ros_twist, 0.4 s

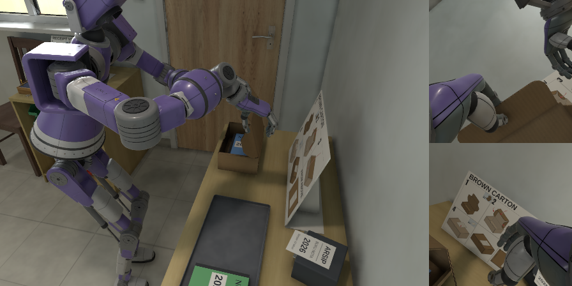R 590 -155 255, 9 7 -99, 99 -9 9, 48, tips 15 15 124, 21 78 125, 4 78 125, -13 79 122. L 569 48 266, 83 -19 -52, -51 12 -85, 0, tips 15 -38 124, 20 -51 125, 4 -51 125, -14 -52 123. Base. Camera 462 -975 774, -1 82 -57, 100 1 0

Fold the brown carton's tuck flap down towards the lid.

right_twist: {linear: {x: 0.000, y: 0.000, z: 0.000}, angular: {x: 0.00, y: 0.00, z: 0.00}}
right_gripper: {position: 0.048}
right_thumb: {thumb_x: 0.000, thumb_y: 0.000, thumb_z: 0.000}
right_index: {index_x: 0.000, index_y: 0.000, index_z: 0.000}
right_middle: {middle_x: 0.000, middle_y: 0.000, middle_z: 0.000}
right_ring: {ring_x: 0.000, ring_y: 0.000, ring_z: 0.000}
left_twist: {linear: {x: -0.032, y: 0.008, z: -0.077}, angular: {x: -0.15, y: -0.61, z: 0.01}}
left_gripper: {position: 0.000}
left_thumb: {thumb_x: 0.001, thumb_y: 0.003, thumb_z: 0.002}
left_index: {index_x: -0.001, index_y: 0.003, index_z: 0.001}
left_middle: {middle_x: 0.000, middle_y: 0.000, middle_z: 0.000}
left_ring: {ring_x: 0.000, ring_y: 0.000, ring_z: 0.000}
cmd_vel: {linear: {x: 0.000, y: 0.000}, angular: {z: 0.000}}
